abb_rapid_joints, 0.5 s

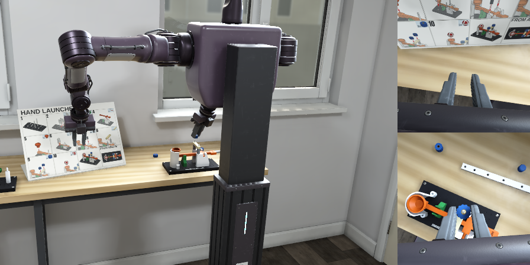R joints 85 27 -117 115 -48 -37 -40, 406 -20 153, 37 20 -91, 48 -88 0, 23. L joints 80 110 -111 115 -38 -11 -88, 341 500 172, 37 3 -93, 7 -100 0, 23. Torso joints 829. Base. Camera -1234 597 709, 89 -34 -30, -34 -94 5
T_ROB_R: MoveAbsJ [84.6,26.8,-117.2,115.5,-48.5,-37.1,-40.1], vmax, fine, tool0;
T_ROB_R: g_MoveTo 22.7;
T_ROB_L: MoveAbsJ [80.1,110.2,-111.2,114.9,-38.3,-10.9,-88.1], vmax, fine, tool0;
T_ROB_L: g_MoveTo 22.7;
Set_torso [829.0];
Set_base [0.0,0.0,0.0];

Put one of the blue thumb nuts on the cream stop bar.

T_ROB_R: MoveAbsJ [84.1,26.2,-117.5,115.1,-47.6,-37.2,-41.4], vmax, fine, tool0;
T_ROB_R: g_MoveTo 0.0;
